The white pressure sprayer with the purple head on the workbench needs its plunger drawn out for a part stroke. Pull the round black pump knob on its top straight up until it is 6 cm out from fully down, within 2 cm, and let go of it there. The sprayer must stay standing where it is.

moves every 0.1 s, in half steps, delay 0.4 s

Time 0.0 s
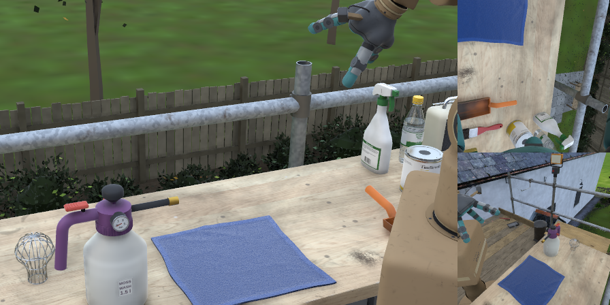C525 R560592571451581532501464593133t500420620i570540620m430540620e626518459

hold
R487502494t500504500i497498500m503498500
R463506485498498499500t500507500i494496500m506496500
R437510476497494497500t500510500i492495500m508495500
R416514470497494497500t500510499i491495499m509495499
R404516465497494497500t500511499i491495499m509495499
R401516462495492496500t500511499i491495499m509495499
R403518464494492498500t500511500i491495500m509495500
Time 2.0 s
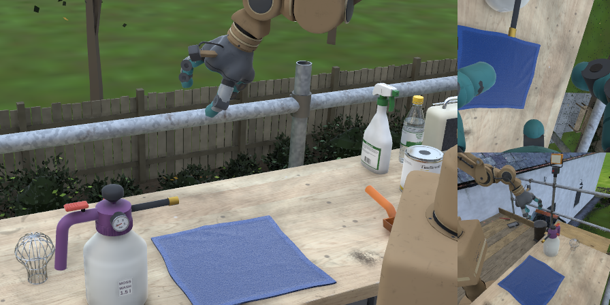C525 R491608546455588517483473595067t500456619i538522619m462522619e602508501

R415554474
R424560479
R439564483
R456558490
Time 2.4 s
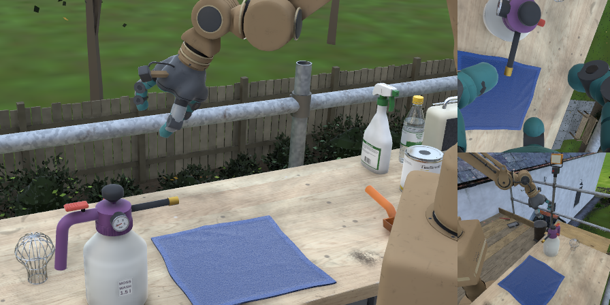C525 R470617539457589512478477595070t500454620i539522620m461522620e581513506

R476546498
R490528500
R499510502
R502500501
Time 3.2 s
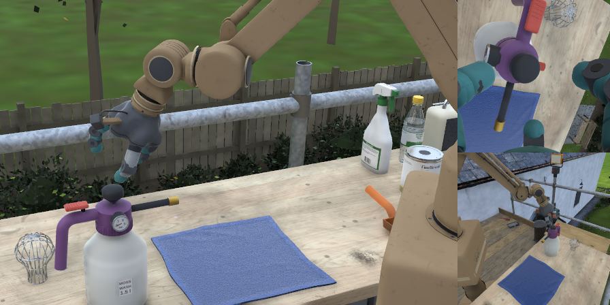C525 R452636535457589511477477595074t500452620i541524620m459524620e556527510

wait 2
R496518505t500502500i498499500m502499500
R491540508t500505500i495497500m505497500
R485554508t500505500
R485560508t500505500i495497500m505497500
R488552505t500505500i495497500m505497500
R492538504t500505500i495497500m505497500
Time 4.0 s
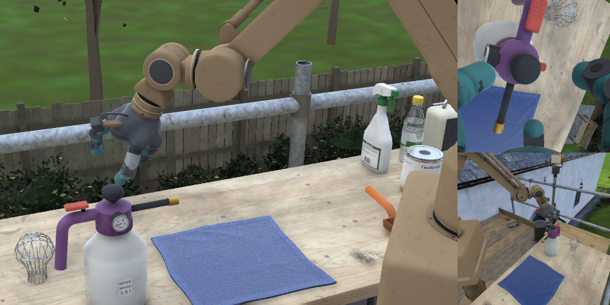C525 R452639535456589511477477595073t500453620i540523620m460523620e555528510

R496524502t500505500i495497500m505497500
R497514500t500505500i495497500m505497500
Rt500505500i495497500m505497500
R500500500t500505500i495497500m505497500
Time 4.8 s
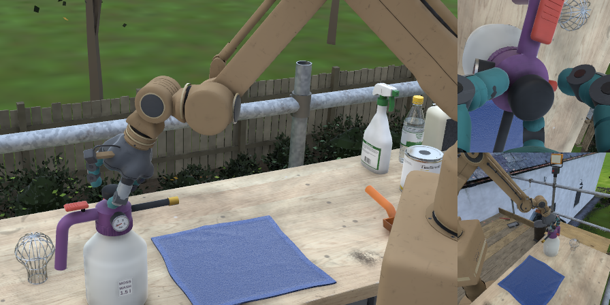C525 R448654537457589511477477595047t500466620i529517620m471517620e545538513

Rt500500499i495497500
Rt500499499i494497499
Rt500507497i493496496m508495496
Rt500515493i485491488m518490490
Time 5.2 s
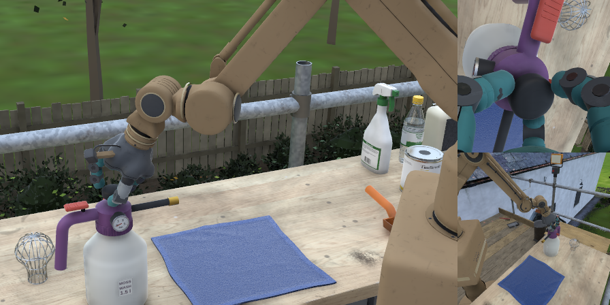C525 R448654537457589511477477595039t500470620i524514620m473516621e545538513

Rt500520489i479488481m524486483
hold
Rt500521486i478487479m526485478
R500494500t500523484i477486476m528484475
R500488500t500524483i476486475m529483473
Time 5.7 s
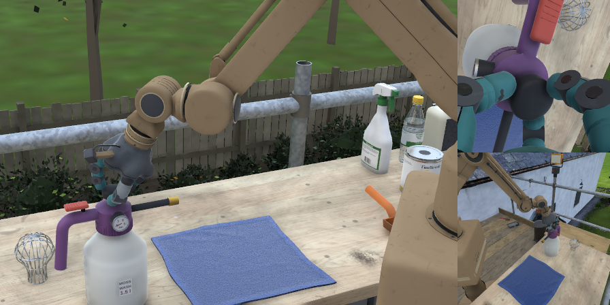C525 R448654537456589511477477595033t500473619i520512619m474515619e545538513

R502478501
R502468501
R502462501
R502460501
R500462500
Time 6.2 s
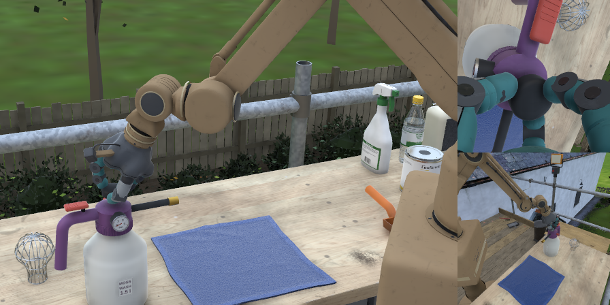C525 R448653537456589511477477595031t500473619i518510618m474515619e545537513

R500466500i477487476m528482472
R502472501
R502482501m528482472
R502490501m528482472
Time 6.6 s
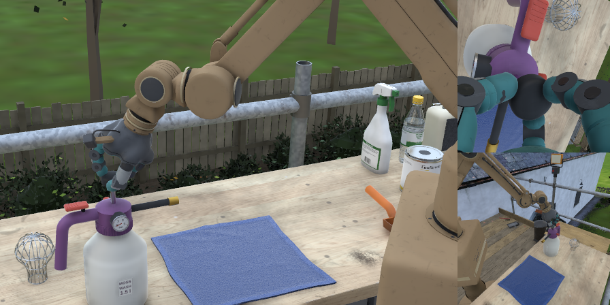C525 R448645537456589511477477594031t500473619i518510618m474515620e549533512

Ri478487477m528482472
Rm528482472
Rm528482472
Rt500519488i482490484m523485481
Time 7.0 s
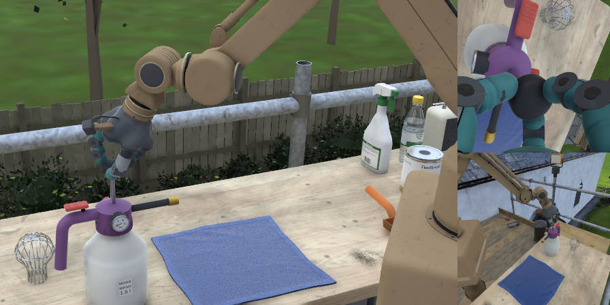C525 R448640537456589511477477594031t500473619i518510618m474515620e552530511

Rt500507496i493496495m509494495
R502496501t500499500i500500499m501500500
Ri501500500m499500500
hold
R500496500t500500499i501500500m500500499
Rt500498499i503501500m498501499
R503494500t500493499i509505500m494503499
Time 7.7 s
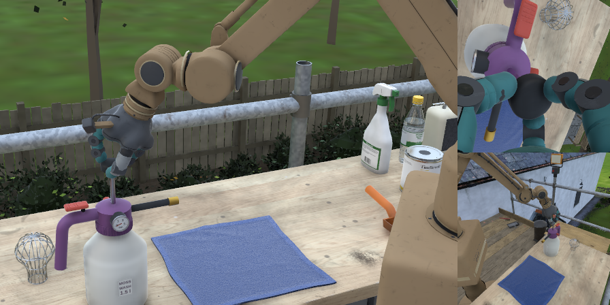C525 R448639537456589511477477595033t500472620i519511618m473515620e553530511

R504490498t500489500i513507502m491505500
R507476498t500488500i515508501m490506500
R510458498t500489500i514508501m490506500
R515438497t500489500i513508500m490506500
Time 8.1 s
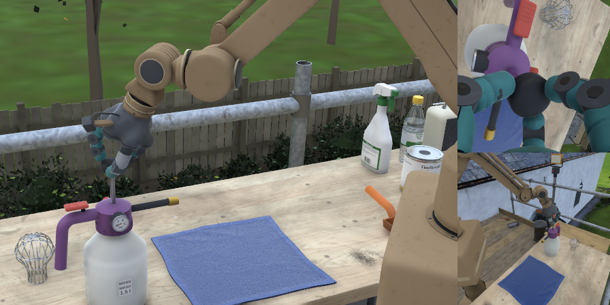C525 R448639537457589511477477595036t500470619i520511618m472516620e553530511

R519422495t500489500i512507500m489506500
R519414495t500489500i512507500m489506500
R519418495t500488500i512507500m489506500
R515438497t500488500i511507500m489506500
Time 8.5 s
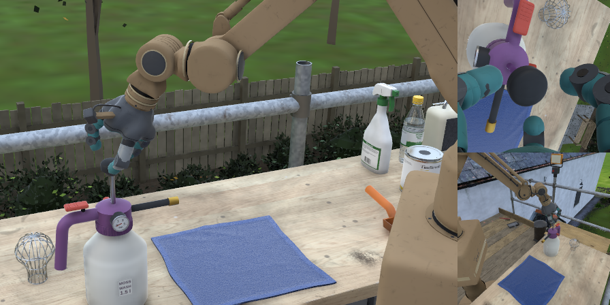C525 R449633537457589511477477595062t500458619i533519619m463521619e556527510

R510458498t500488500i511506500m489506500
R504478498t500488500i511506500m489506500
Rt500489500i511506500m489506500
Rt500489501i511506500m489506500
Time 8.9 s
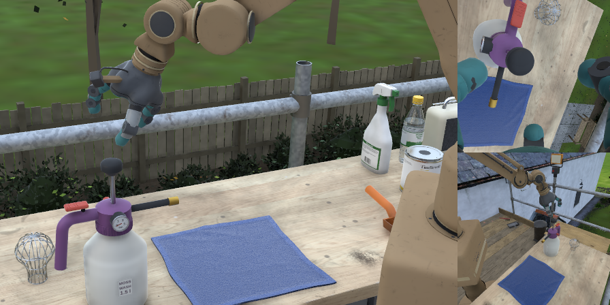C525 R453616536457590511477477595090t500444619i547527619m451528620e568519507

Rt500491501i510506500
Rt500493500
Rm499501500
hold
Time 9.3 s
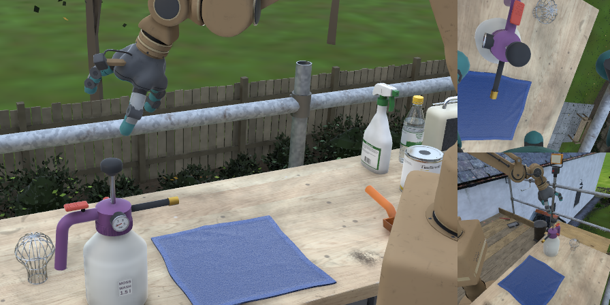C525 R455610536457589511477477595119t500430619i560534620m438536620e572517506

hold
hold
hold
hold
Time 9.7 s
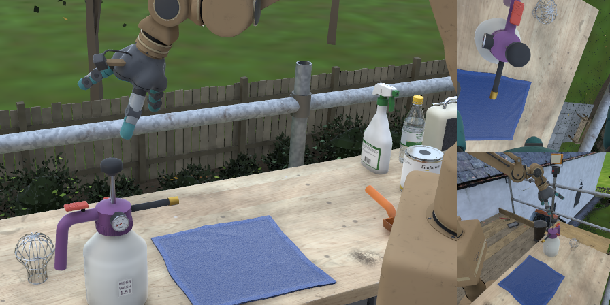C525 R455610536457589511477477595133t500420620i570541619m430540620e572517506

hold
hold
hold
hold
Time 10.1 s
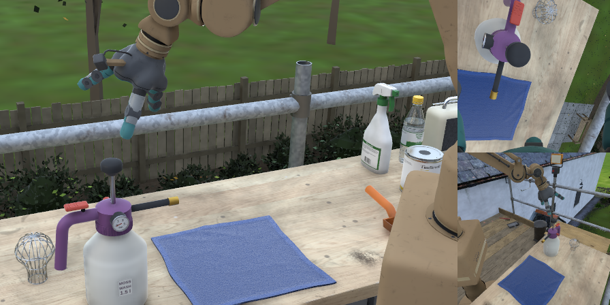C525 R455610536457589511477477595133t500419620i570540620m430540620e572517506

hold
hold
hold
hold
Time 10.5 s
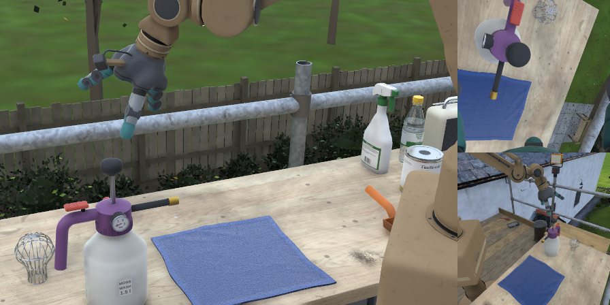C525 R455610536457589511477477595133t500419620i570540620m430540620e572517506

done
